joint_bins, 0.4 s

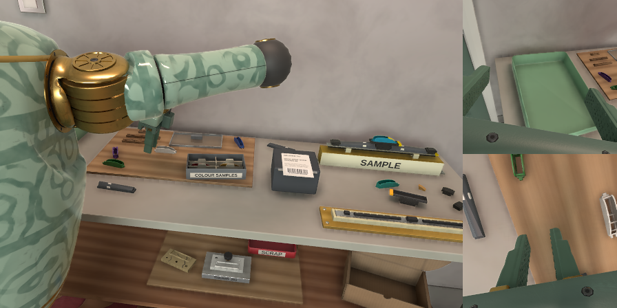R joints 114 68 -117 127 -113 73 -38, 416 -254 85, 8 22 -97, 97 -25 2, 25. L joints 13 48 54 143 -119 108 -35, 387 337 334, 77 -48 -41, -55 -83 -6, 110. Torso joints 249. Base. Camera -412 -395 522, 87 -9 -49, -8 -100 4

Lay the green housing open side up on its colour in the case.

104 96 144 131 113 104 197 57 128 128 128 128 128 128 128 255 128 128 128 128
